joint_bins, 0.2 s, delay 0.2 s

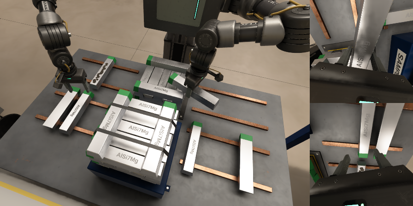R joints 105 42 -120 94 -70 10 -57, 544 -363 130, -1 0 -100, 31 -95 0, 70. L joints 108 21 -110 128 -70 5 81, 411 151 161, 0 0 -100, 92 -39 0, 54. Torso joints 788. Base. Camera 936 121 788, -54 -15 -83, -29 96 2

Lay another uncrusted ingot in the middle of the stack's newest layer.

122 123 124 94 129 138 124 161 127 102 136 126 128 129 180 101 127 128 128 128
